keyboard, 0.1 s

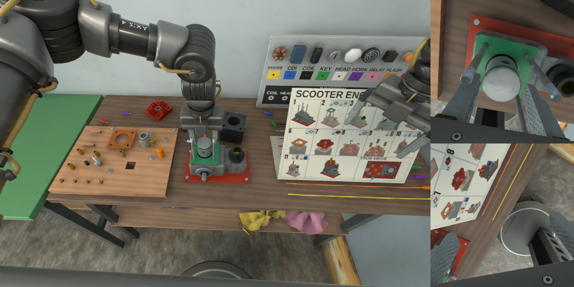R 358 342 287, 0 100 0, 62 0 -79, 110. L -34 482 386, 1 100 1, 100 -1 -4, 54. Base. Camera 608, 0 79 61, 100 0 0

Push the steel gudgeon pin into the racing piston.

L> r17
